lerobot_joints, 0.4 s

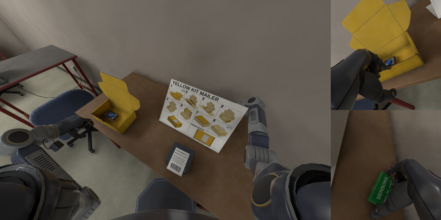R joints 45 47 -28 45 52 -67 -64, 593 -420 14, 2 -4 -100, 85 52 0, 66, tips 15 -8 124, 15 102 125, 6 44 74, -10 40 66, -22 39 60. L joints 82 20 -29 109 57 -99 -49, 382 399 157, 19 -7 -98, -92 33 -20, 32, tips 15 -15 125, 15 -80 125, 6 -43 75, -10 -40 66, -21 -39 59. Torso joints 610. Base. Head 0 52. Camera 109 0 665, 62 0 -78, 0 -100 0
{"right_j1.pos": 44.7, "right_j2.pos": 46.9, "right_j3.pos": -28.4, "right_j4.pos": 45.0, "right_j5.pos": 51.7, "right_j6.pos": -67.0, "right_j7.pos": -64.3, "right_grip.pos": 69, "right_thumb_x.pos": 14.8, "right_thumb_y.pos": -8.4, "right_thumb_z.pos": 124.2, "right_index_x.pos": 14.7, "right_index_y.pos": 102.1, "right_index_z.pos": 124.8, "right_middle_x.pos": 6.4, "right_middle_y.pos": 43.9, "right_middle_z.pos": 74.2, "right_ring_x.pos": -9.7, "right_ring_y.pos": 40.2, "right_ring_z.pos": 65.6, "right_little_x.pos": -21.7, "right_little_y.pos": 39.2, "right_little_z.pos": 59.5, "left_j1.pos": 82.3, "left_j2.pos": 20.3, "left_j3.pos": -28.9, "left_j4.pos": 109.0, "left_j5.pos": 56.9, "left_j6.pos": -99.0, "left_j7.pos": -48.8, "left_grip.pos": 33, "left_thumb_x.pos": 15.2, "left_thumb_y.pos": -14.8, "left_thumb_z.pos": 124.6, "left_index_x.pos": 15.3, "left_index_y.pos": -79.5, "left_index_z.pos": 125.2, "left_middle_x.pos": 6.2, "left_middle_y.pos": -43.4, "left_middle_z.pos": 74.6, "left_ring_x.pos": -9.6, "left_ring_y.pos": -40.0, "left_ring_z.pos": 65.6, "left_little_x.pos": -21.2, "left_little_y.pos": -38.9, "left_little_z.pos": 59.2, "t1.pos": 610.4, "forward.pos": 0.0, "left.pos": 0.0, "turn_left.pos": 0.0, "pan.pos": -0.1, "tilt.pos": 51.5}

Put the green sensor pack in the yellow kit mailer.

{"right_j1.pos": 44.7, "right_j2.pos": 46.7, "right_j3.pos": -28.4, "right_j4.pos": 45.2, "right_j5.pos": 51.7, "right_j6.pos": -66.8, "right_j7.pos": -64.4, "right_grip.pos": 62, "right_thumb_x.pos": 14.8, "right_thumb_y.pos": -3.4, "right_thumb_z.pos": 124.2, "right_index_x.pos": 14.7, "right_index_y.pos": 96.6, "right_index_z.pos": 124.8, "right_middle_x.pos": 5.7, "right_middle_y.pos": 43.8, "right_middle_z.pos": 73.6, "right_ring_x.pos": -9.8, "right_ring_y.pos": 40.3, "right_ring_z.pos": 65.4, "right_little_x.pos": -21.6, "right_little_y.pos": 39.2, "right_little_z.pos": 59.6, "left_j1.pos": 82.3, "left_j2.pos": 20.3, "left_j3.pos": -28.9, "left_j4.pos": 109.0, "left_j5.pos": 56.9, "left_j6.pos": -99.0, "left_j7.pos": -48.8, "left_grip.pos": 33, "left_thumb_x.pos": 15.2, "left_thumb_y.pos": -14.5, "left_thumb_z.pos": 124.6, "left_index_x.pos": 15.5, "left_index_y.pos": -79.3, "left_index_z.pos": 125.5, "left_middle_x.pos": 6.2, "left_middle_y.pos": -43.4, "left_middle_z.pos": 74.7, "left_ring_x.pos": -9.7, "left_ring_y.pos": -40.0, "left_ring_z.pos": 65.7, "left_little_x.pos": -20.9, "left_little_y.pos": -38.9, "left_little_z.pos": 59.3, "t1.pos": 610.4, "forward.pos": 0.0, "left.pos": 0.1, "turn_left.pos": 0.0, "pan.pos": 0.0, "tilt.pos": 51.5}
